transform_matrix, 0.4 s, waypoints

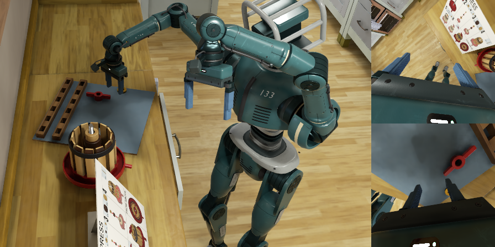R 292 -574 1021, 0 2 -100, 16 -99 -2, 60. L 459 126 1473, 18 29 -94, 20 -95 -26, 110. Base. Camera 1128 751 2239, -51 -54 -67, -76 64 7
right matrix: 0.987 0.159 -0.003 0.292 0.159 -0.987 0.018 -0.574 0.000 -0.019 -1.000 1.021; gripper: 0.060
left matrix: 0.963 0.200 0.179 0.459 0.141 -0.945 0.294 0.126 0.228 -0.258 -0.939 1.473; gripper: 0.110
base: 0.000 0.000 0.000

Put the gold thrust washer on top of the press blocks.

right matrix: 0.987 0.159 -0.005 0.219 0.159 -0.987 -0.002 -0.634 -0.005 0.001 -1.000 0.979
left matrix: 0.963 0.200 0.180 0.459 0.141 -0.945 0.295 0.126 0.229 -0.259 -0.938 1.472
